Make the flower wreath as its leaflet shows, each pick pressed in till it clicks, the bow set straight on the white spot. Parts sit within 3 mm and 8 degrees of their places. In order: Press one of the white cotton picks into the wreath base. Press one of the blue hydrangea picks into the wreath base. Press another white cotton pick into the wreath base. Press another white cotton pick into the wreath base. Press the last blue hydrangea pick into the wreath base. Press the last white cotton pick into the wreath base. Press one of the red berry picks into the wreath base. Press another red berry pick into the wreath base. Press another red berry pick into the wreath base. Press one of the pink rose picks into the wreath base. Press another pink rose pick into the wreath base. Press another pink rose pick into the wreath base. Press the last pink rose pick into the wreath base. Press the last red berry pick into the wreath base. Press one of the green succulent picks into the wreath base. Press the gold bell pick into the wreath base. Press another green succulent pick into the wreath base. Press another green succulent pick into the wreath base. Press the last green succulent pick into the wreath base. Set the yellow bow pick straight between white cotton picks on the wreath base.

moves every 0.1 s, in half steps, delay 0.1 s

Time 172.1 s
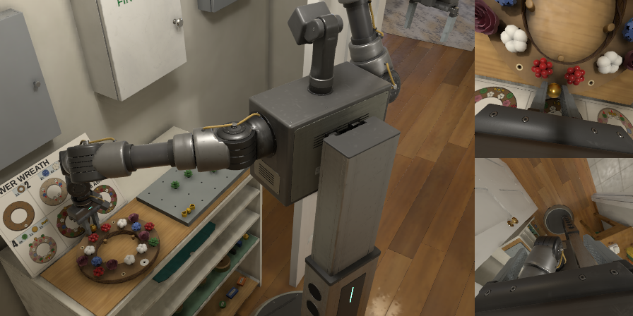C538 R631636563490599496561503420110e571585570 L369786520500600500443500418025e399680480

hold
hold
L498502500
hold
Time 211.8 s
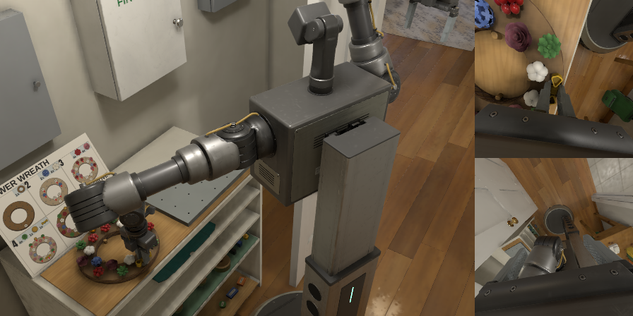C538 R631636563490599496561503420110e571585570 L418785485500600500582500443014e412678437

hold
hold
hold
hold
L498500500
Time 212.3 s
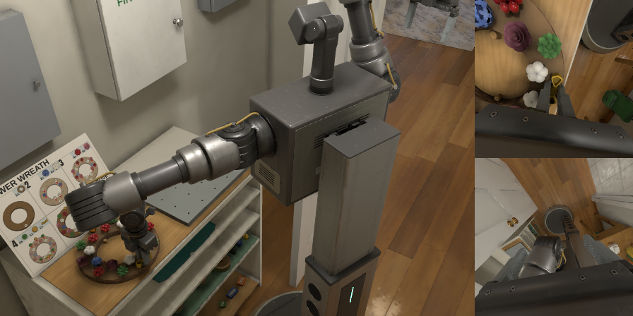C538 R631637563490599496561503420110e571585570 L418786485500600500582500443014e412679437

hold
hold
hold
L500500500500500500514
L500500500500500500510
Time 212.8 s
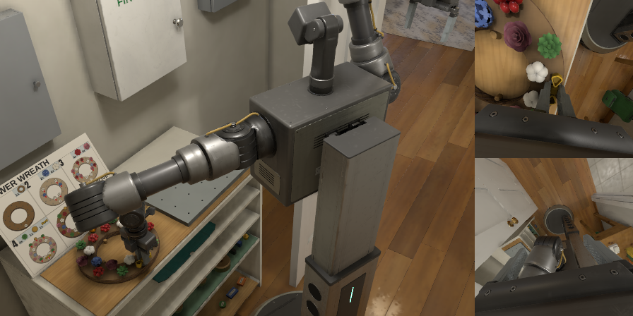C538 R631637563490599496561503420110e571585570 L418786485500600500582500443014e412679437

hold
L500500500
hold
hold
hold
